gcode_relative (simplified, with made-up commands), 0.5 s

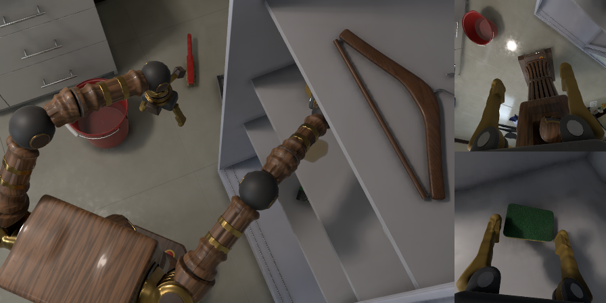R 748 -409 946, 70 4 -71, 9 -100 3, 98. L 467 -5 1027, 0 0 -100, 0 -100 0, 100. Camera -15 -337 2291, 33 9 -94, 37 -93 4

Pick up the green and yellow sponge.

T1 G91 G1 X7.7 Y0.7 Z-11.3
